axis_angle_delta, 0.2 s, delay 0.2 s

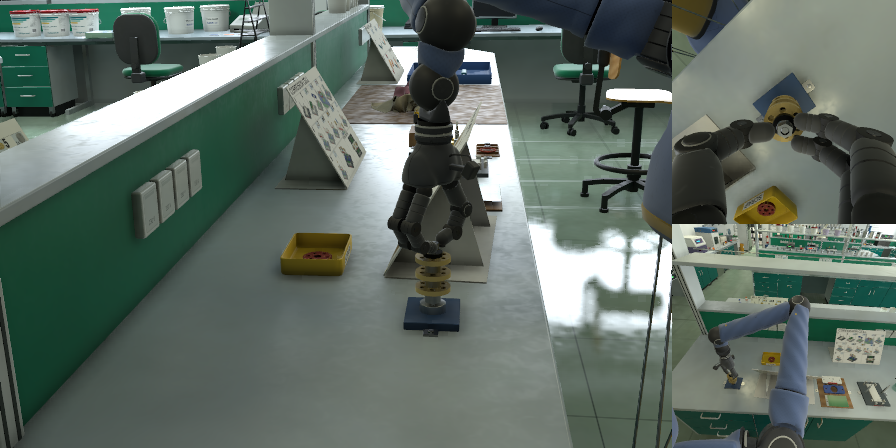R 586 -27 124, 0 1 -100, 83 55 0, 20, tips 0 -22 158, 15 21 160, -15 20 160. Camera 897 1280 590, -11 -95 -30, -99 12 -3

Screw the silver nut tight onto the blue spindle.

position: 0.2 -0.1 0.1; rotation: 0.00 0.00 1.00 44.3; gripper: 1.9; thumb: 0.0 0.0 0.0; index: 0.0 -0.1 0.0; middle: 0.0 0.0 0.0
